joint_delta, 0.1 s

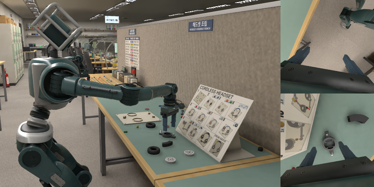R joints 81 27 -84 59 -98 88 -91, 596 -209 54, 0 0 -100, -84 -55 0, 73. L joints 92 120 -77 135 -80 101 -55, 201 449 176, 1 0 -100, -94 -34 -1, 110. Torso joints 328. Base. Camera 19 -1415 517, 32 93 -21, 95 -32 0

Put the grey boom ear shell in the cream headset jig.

R496505499511499497506500
